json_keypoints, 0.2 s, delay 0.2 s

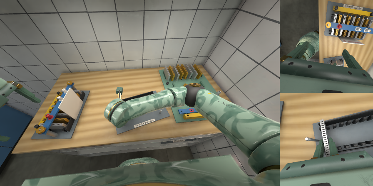R 397 72 62, 51 13 -85, 23 -97 0, 17. L 301 344 248, 1 0 -100, 98 -18 1, 110. Base. Camera 152 -7 516, 61 -6 -79, -10 -100 0
{"right": {"points": [335.3, 56.9, 163.9, 392.3, 90.0, 61.9, 401.0, 53.9, 61.8]}, "left": {"points": [299.9, 343.4, 367.9, 365.4, 332.0, 248.7, 237.4, 355.1, 247.1]}, "base": [0.0, 0.0, 0.000]}

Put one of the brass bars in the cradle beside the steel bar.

{"right": {"points": [335.2, 56.5, 193.4, 392.2, 89.6, 91.5, 400.9, 53.5, 91.4]}, "left": {"points": [299.8, 343.2, 368.0, 365.3, 331.8, 248.9, 237.4, 354.9, 247.2]}, "base": [-0.1, 0.0, 0.000]}
